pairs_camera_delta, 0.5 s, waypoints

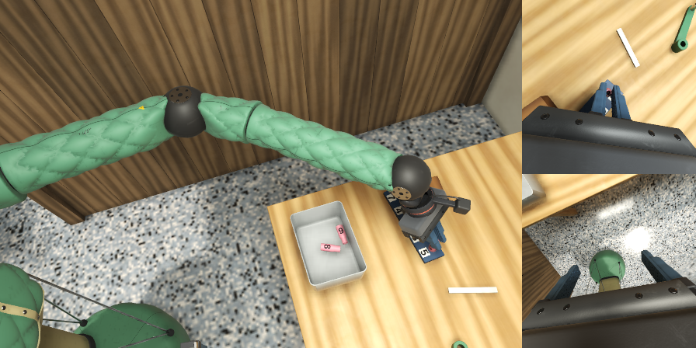R -83 339 598, 17 50 85, 11 85 -52, 110. L 394 149 883, 52 68 52, -65 71 -28, 11. Camera 956, -17 -49 -85

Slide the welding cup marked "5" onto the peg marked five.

R: position x=+0 y=+0 z=+0 rotation rx=+0.0 ry=+0.0 rz=+0.0 | L: position x=+1 y=+0 z=+1 rotation rx=+0.0 ry=-0.1 rz=+0.0 grip=+19
